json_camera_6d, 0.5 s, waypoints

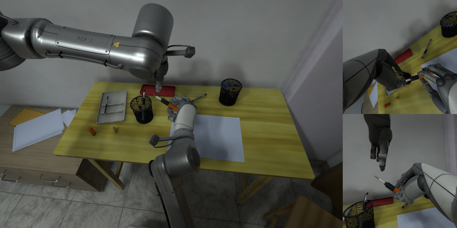R 4 -32 629, -35 -28 89, 51 -86 -7, 9, tips 16 33 135, 25 59 135, 5 59 134, -12 69 132. L -41 -95 578, -8 75 65, 3 66 -75, 11, tips 15 -31 134, 16 -70 136, 7 -47 80, -11 -43 71. Base. Camera 627, -6 -62 -78
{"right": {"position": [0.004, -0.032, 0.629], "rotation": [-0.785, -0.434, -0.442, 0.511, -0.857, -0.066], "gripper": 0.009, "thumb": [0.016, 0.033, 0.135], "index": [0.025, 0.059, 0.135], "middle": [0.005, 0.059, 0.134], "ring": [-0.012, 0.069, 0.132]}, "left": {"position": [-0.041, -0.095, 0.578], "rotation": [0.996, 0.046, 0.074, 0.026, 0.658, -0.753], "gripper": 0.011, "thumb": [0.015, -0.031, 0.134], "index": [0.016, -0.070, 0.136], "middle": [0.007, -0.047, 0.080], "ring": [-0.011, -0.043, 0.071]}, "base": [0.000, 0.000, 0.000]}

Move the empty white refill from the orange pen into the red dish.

{"right": {"position": [0.004, -0.032, 0.629], "rotation": [-0.785, -0.434, -0.441, 0.511, -0.857, -0.066], "gripper": 0.000, "thumb": [0.024, 0.074, 0.116], "index": [0.020, 0.034, 0.122], "middle": [0.006, 0.046, 0.127], "ring": [-0.011, 0.069, 0.132]}, "left": {"position": [-0.043, -0.076, 0.592], "rotation": [0.994, 0.043, 0.097, 0.043, 0.670, -0.741], "gripper": 0.000, "thumb": [0.016, -0.034, 0.134], "index": [0.017, -0.067, 0.135], "middle": [0.007, -0.047, 0.081], "ring": [-0.011, -0.043, 0.071]}, "base": [0.000, 0.000, 0.000]}
